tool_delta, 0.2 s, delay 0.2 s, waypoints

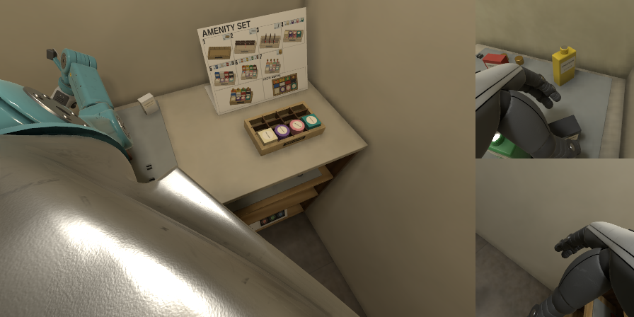R 312 738 -196, 0 100 0, 93 0 36, 96, tips 15 -12 123, 21 106 124, 4 106 125. L -582 510 491, -47 81 34, 40 -14 90, 60, tips 15 -9 124, 24 -84 126, 6 -84 126. Base. Head 40 58. Camera 1469, 0 85 53, 100 0 0

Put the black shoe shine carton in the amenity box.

R500501500500500499500t500500500 L498499504499501501501t500500500i501500500m500500500 B500500500 E499500
